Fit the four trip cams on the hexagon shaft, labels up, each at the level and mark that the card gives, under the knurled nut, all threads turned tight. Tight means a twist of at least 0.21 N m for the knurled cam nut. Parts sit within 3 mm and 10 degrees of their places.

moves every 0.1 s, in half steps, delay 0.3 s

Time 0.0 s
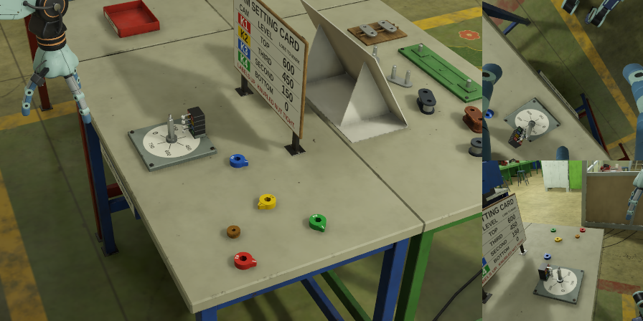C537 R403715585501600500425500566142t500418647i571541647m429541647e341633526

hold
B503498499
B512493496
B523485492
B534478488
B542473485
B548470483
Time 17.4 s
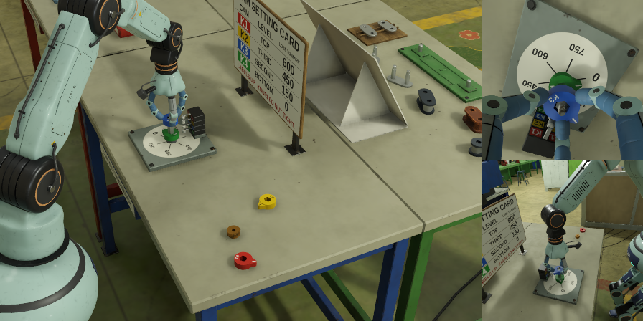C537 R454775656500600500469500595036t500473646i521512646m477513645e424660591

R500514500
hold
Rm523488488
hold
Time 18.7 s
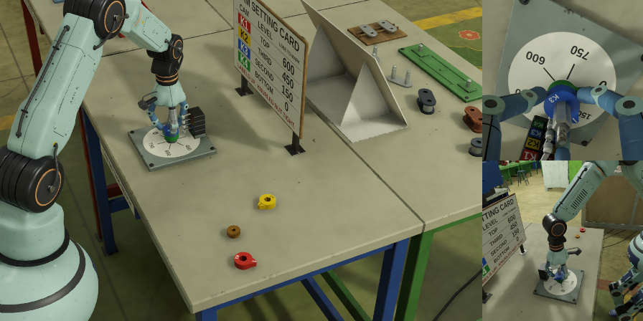C537 R454780655500600500469500595045t500468646i525515646m474515646e425663593

R500454500t500495500i506503500m495503500
R500430500m495503500
R504418498498502502500t500494501m495503500
R516434484498504502500
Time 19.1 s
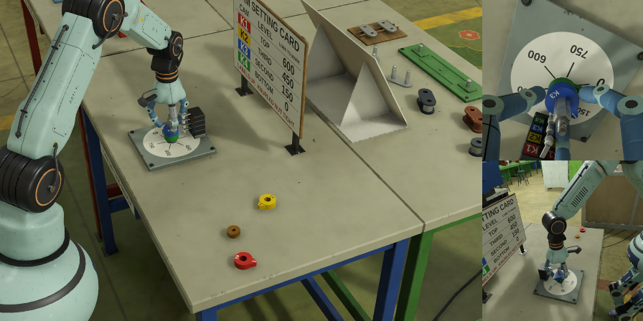C537 R454773655500600500469500595050t500467646i528516646m472516646e424661591

R534460467500508500500
R560484444500512500500
R581502422498516500500
R588516413498520500500
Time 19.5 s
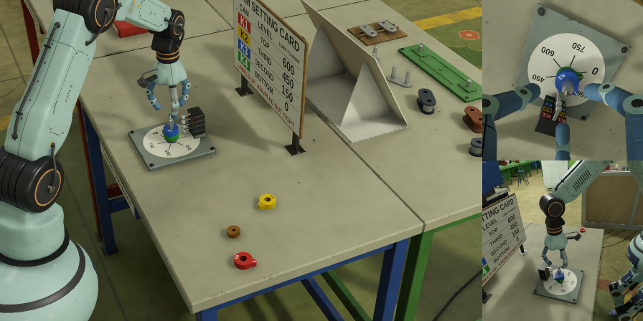C537 R457761652500600500472500596057t500463647i532518646m468518646e423655584

R590522411500522500500
R590524411500522500500
R592526413498522498500
R590528413498522498500
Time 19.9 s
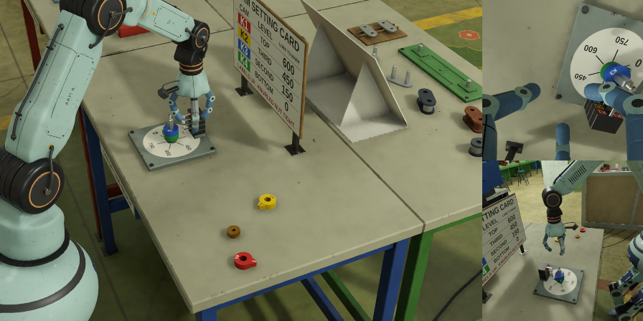C537 R476763633499600500486500599058t500463647i532518646m468518646e430653577

R590526413500522500500
R590528413500522500500
R590532415498522498500
R585536419498520498500
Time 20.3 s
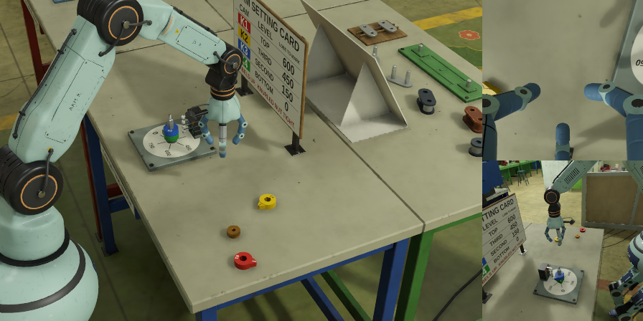C537 R499770611499600500505500600058t500463647i532518646m468518646e440656571

R579540424498516498500
R556536444498510498500
R534528467500506498500
R515514488500504498500
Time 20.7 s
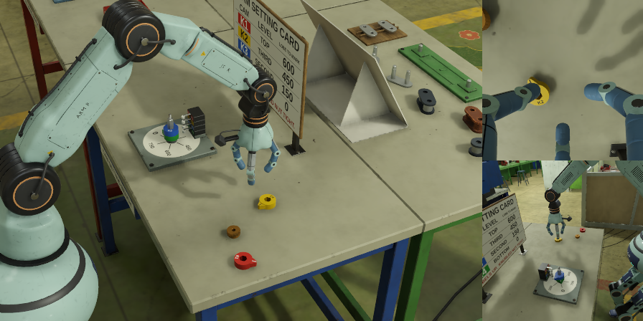C537 R515777595499600500518500598058t500463647i532518646m468518646e451662566

R504504496
R500500500
hold
hold
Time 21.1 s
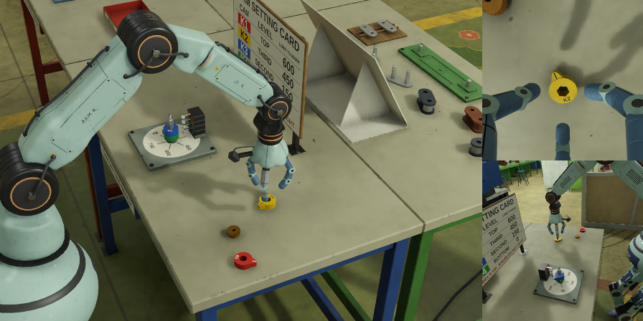C537 R520781590500600500521500598058t500463647i532518646m468518646e455665564

hold
R500512502500498500500
R500524502500496500500
R500532502
R500536500t500507499i495498500m505497500
R500532500t500512499i490495500m510494500
